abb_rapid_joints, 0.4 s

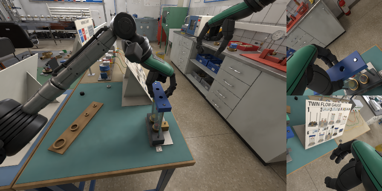R joints 98 61 -48 91 91 -95 1, 521 -302 339, -1 0 -100, 86 50 -1, 41, tips 15 19 124, 24 75 125, 6 74 125, -10 40 66, -21 39 59. L joints 84 10 -53 91 84 -86 -17, 446 -116 221, 3 -2 -100, 1 100 -2, 34, tips 16 -22 124, 24 -71 125, 6 -71 126, -10 -43 56, -22 -41 51. Torso joints 221. Base. Head -8 29. Camera 157 -13 444, 78 -12 -61, -14 -99 2
T_ROB_R: MoveAbsJ [98.1,60.9,-47.6,91.4,90.7,-95.4,0.6], vmax, fine, tool0;
T_ROB_R: g_MoveTo 40.7;
T_ROB_R: Set_thumb [14.5,19.0,124.3];
T_ROB_R: Set_index [24.1,75.0,125.1];
T_ROB_R: Set_middle [5.7,74.4,125.3];
T_ROB_R: Set_ring [-9.5,40.1,65.6];
T_ROB_R: Set_little [-21.1,39.0,59.4];
T_ROB_L: MoveAbsJ [84.0,10.0,-53.0,91.2,83.8,-86.3,-16.6], vmax, fine, tool0;
T_ROB_L: g_MoveTo 33.7;
T_ROB_L: Set_thumb [15.6,-22.4,124.4];
T_ROB_L: Set_index [24.1,-71.0,125.2];
T_ROB_L: Set_middle [6.2,-71.2,125.6];
T_ROB_L: Set_ring [-9.9,-43.2,55.8];
T_ROB_L: Set_little [-21.8,-41.4,50.7];
Set_torso [221.0];
Set_base [0.0,0.0,0.0];
Set_head [-8.1,29.1];

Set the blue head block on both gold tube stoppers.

T_ROB_R: g_MoveTo 40.9;
T_ROB_R: Set_thumb [14.6,19.1,124.3];
T_ROB_R: Set_index [24.1,75.6,125.6];
T_ROB_R: Set_ring [-9.6,40.2,64.7];
T_ROB_R: Set_little [-20.7,38.2,58.8];
T_ROB_L: MoveAbsJ [82.9,10.3,-53.6,91.7,83.0,-85.5,-16.9], vmax, fine, tool0;
T_ROB_L: g_MoveTo 19.2;
T_ROB_L: Set_thumb [18.5,-56.6,112.1];
T_ROB_L: Set_index [21.3,-52.7,120.1];
T_ROB_L: Set_middle [5.5,-52.9,119.1];
T_ROB_L: Set_ring [-10.0,-43.5,55.6];
T_ROB_L: Set_little [-21.1,-40.6,51.1];
